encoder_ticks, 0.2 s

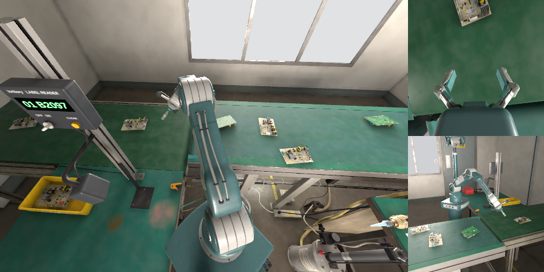R joints 24 51 77 48 49 90, 665 -162 858, 42 42 -80, 59 -80 -11, 70. Base. Camera 1 103 1478, 48 -42 -77, -65 -76 0
2319,2626,2922,2593,2601,3077,70,0,0,2048

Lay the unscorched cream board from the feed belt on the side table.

2268,2664,2858,2588,2608,3065,70,0,0,2048
